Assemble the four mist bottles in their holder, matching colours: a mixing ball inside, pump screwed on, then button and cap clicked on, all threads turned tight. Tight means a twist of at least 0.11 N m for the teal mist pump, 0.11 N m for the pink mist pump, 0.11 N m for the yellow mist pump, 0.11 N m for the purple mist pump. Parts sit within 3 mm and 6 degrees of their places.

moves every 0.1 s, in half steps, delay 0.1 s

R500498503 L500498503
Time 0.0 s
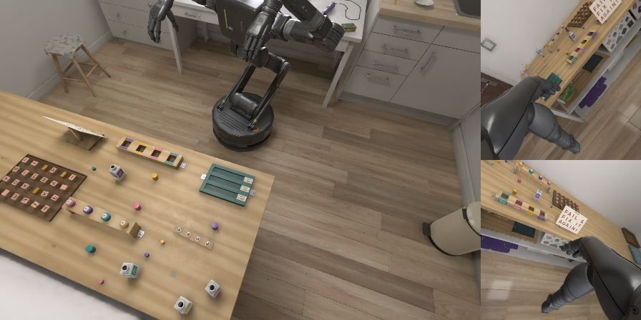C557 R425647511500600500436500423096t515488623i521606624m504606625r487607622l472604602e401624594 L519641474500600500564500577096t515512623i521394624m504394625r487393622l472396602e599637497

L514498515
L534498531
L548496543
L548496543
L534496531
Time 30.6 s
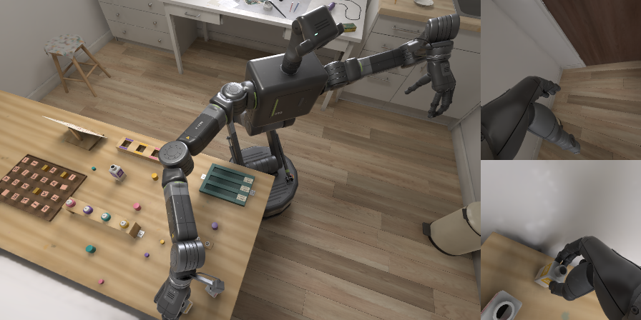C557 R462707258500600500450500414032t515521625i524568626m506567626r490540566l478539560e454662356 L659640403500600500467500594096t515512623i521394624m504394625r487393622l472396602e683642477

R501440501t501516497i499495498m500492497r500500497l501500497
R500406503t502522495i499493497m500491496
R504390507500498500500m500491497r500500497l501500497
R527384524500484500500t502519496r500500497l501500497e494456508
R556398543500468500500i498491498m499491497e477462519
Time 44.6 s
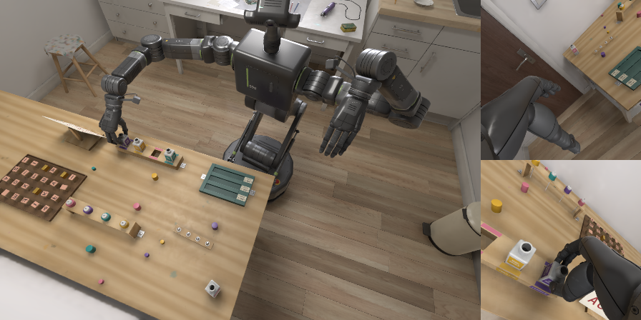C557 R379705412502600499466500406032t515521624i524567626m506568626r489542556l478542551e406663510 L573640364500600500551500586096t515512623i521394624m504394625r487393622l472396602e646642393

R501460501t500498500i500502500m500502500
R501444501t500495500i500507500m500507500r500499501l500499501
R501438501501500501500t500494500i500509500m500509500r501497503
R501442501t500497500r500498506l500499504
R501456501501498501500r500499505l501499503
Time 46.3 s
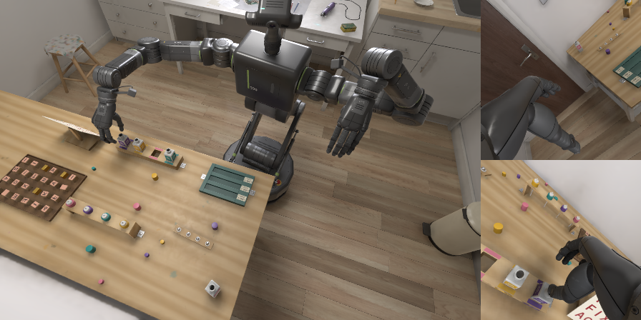C557 R384690400500600500471500404047t515516624i524578626m506578626r490540566l479540559e406659497 L580640363500600499546500589096t515512623i521394624m504394625r487393622l472396602e652642396

B523523568
B525525573
B525525575
B524524573
B522523568
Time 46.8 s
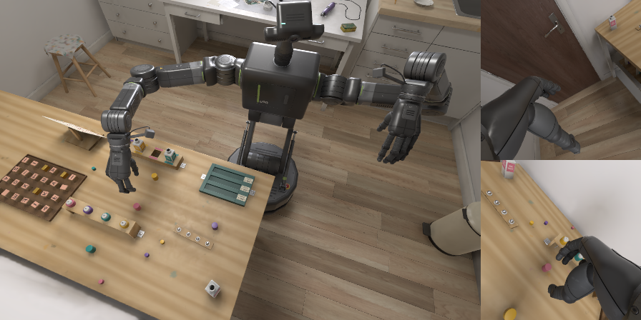C557 R415690346500600500496500400047t515516624i524578626m506578626r490540566l479540559e412659446 L615640359500600500523500597096t515512623i521394624m504394625r487393622l472396602e675642409

B520520559
B517516549
B513512537
B508507523
hold
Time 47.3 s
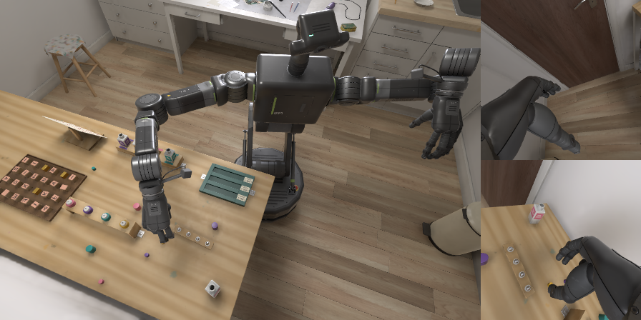C557 R449690311500600500515500401047t515516624i524578626m506578626r490540566l479540559e426659407 L642641363500600500503500600096t515512623i521394624m504394625r487393622l472396602e692642425

hold
hold
hold
hold
hold
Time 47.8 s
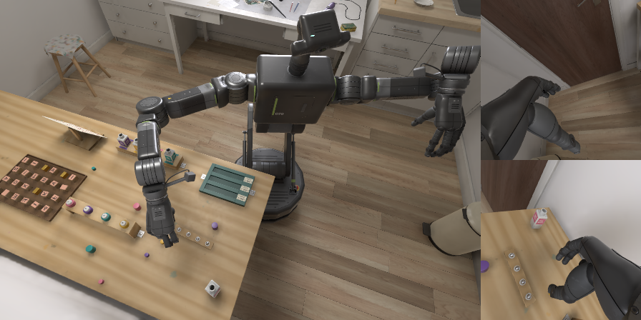C557 R452690308500600500518500402047t515516624i524578626m506578626r490540566l479540559e427659404 L644640364500600500501500600096t515512623i521394624m504394625r487393622l472396602e693642426

hold
hold
R513484485500510500500t500499500i500501500m500501500
R530474464500522500500t500495500i500506500m500506500
R556478431500542500500
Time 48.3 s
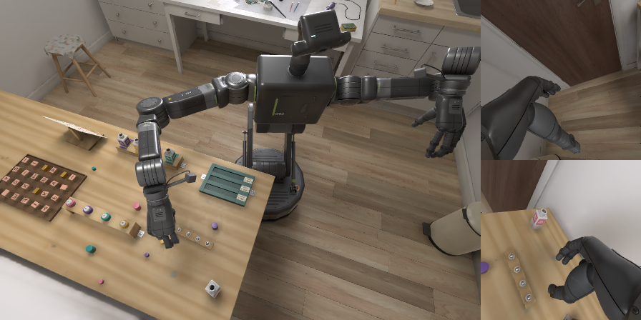C557 R453690307500600500517500402048t515516624i524578626m506578626r490540566l479540559e428659403 L645640364500600500501500600096t515512623i521394624m504394625r487393622l472396602e693642426

R574494407500556500500
R589506390499566501500
R592512388499568501500
R588518392499566501500e635484386
R579524403499560501500
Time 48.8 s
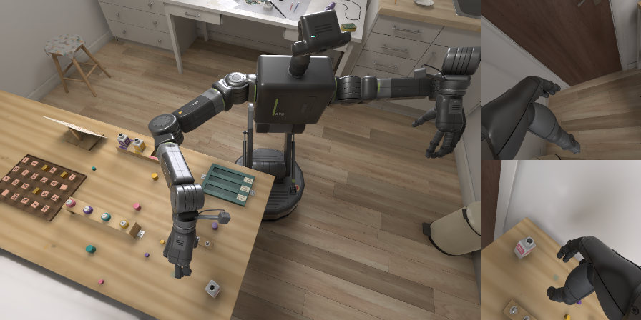C557 R471688284501600501470501405058t515511624i524584626m506584626r490540566l479540559e447657378 L645640363500600500501500600096t515512623i521394624m504394625r487393622l472396602e693642426

R556530431497544503500
R536536459499528501500
R512528483499514501500
hold
hold
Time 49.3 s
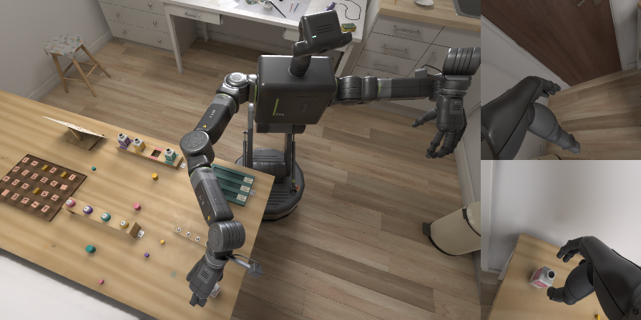C557 R484696268500600500440500420058t515511624i524584626m506584626r490540566l479540559e471656363 L645641363500600500501500600096t515512623i521394624m504394625r487393622l472396602e693642426

hold
hold
R500516503t500506500i500495500m500495500
R500532503
R498540504t500506500i500495500m500494500
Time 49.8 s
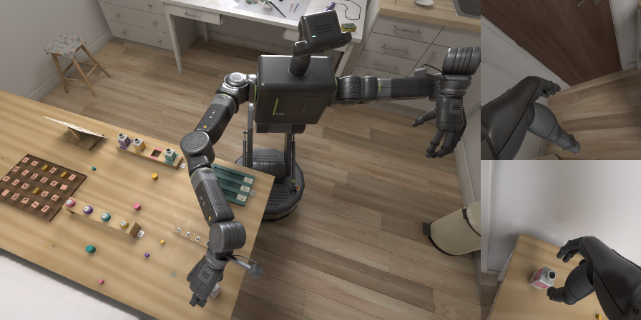C557 R484696268500600500440500420058t515511624i524583626m506584626r490540566l479540559e471657363 L645640364500600500501500600096t515512623i521394624m504394625r487393622l472396602e693642426

R497534503t500504500i500495500m500494500
R497530503t500504500i500495500m500494500
R500526503t500504500i500494500m500494500
R500514503t500504500i500494500m500494500
Rt500504500i500494500m500494500
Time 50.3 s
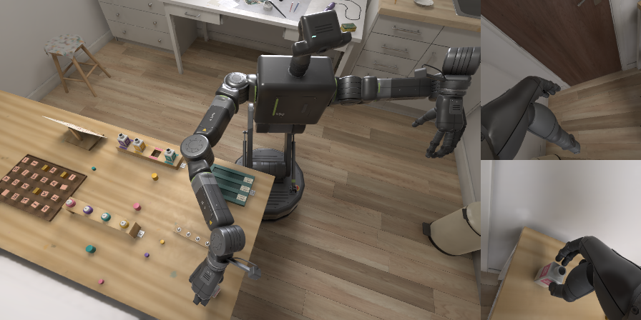C557 R484705268500600500440500420040t515519624i524575626m506574626r490540566l479540559e471662363 L645640364500600500501500600096t515512623i521394624m504394625r487393622l472396602e693642426

Rt500504500i500494500m500494500
Rt500499500i500494500m500499500
Rt500503499i499498499m500498499
R497494503t501511498i499496499m500495498r500501499l500500499
R498474510500498500500t502518496i499494498m500492497r500500497l500500497
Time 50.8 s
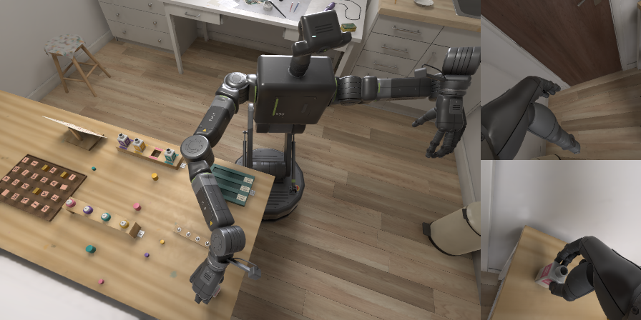C557 R484707268500600500440500420032t515520625i524567626m506568626r490540566l479540559e470662363 L645640364500600500501500600096t515512623i521394624m504394625r487393622l472396602e693642426

R499450523500492500500t502519496i499492498m499491497
R499438555499482499500i499491498m499490497r500500497e432474533
R498440589499472499500r500500497l501501498e403476551
R497442615501464499500l501501498
R498442627503458500500r500500497l501501498
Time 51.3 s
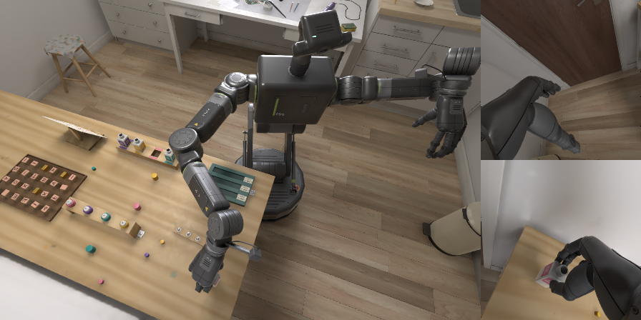C557 R485696278500600499449499414029t515523624i524567626m506567626r490540562l479540556e458658369 L645640363500600500501500600096t515512623i521394624m504394625r487393622l472396602e693642426

R501440633501456499500l500500498
R502442635501454499500r500501497l500500498e416486589
R502442635501454499500e427484589
R501440633503456500500t501518496r500501498l500501498e437484588
R501448633503456500500e444488590
